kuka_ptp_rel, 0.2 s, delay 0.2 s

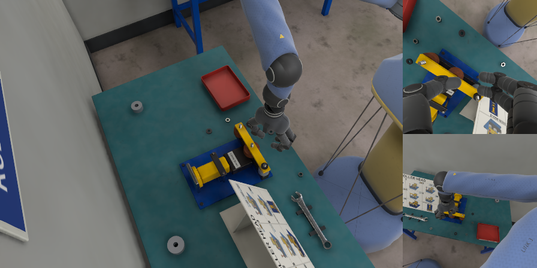R joints 112 35 -115 130 -69 6 56, 571 -130 156, -1 0 -100, -59 81 0, 32, tips 0 -28 159, 15 26 160, -15 26 161. Torso joints 751. Base. Camera 909 352 1182, -11 -50 -86, -93 35 -8

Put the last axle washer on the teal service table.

PTP_REL {A1 -1.31, A2 -2.33, A3 0.62, A4 -3.22, A5 0.28, A6 0.30, A7 8.71}
GRIP(32.1)
SET_torso({t1 1.0})
